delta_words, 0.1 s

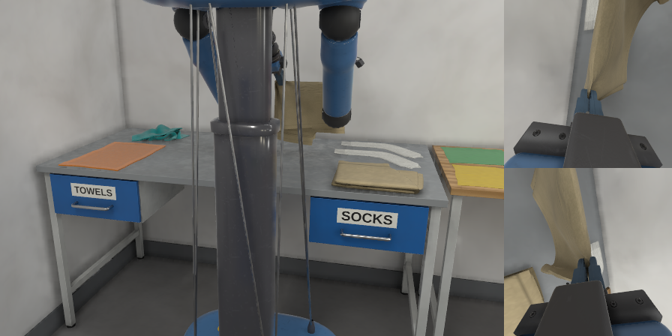R 324 219 1871, 0 79 61, 21 -60 77, 9. L 123 221 1927, 33 79 52, -21 60 -77, 5. Base. Camera 1319, 0 30 96, 100 0 0

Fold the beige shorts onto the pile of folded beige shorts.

R right 3 near 1 tipaway 0 close 3 L right 2 up 1 near 1 tipaway 0 close 5 B491464500
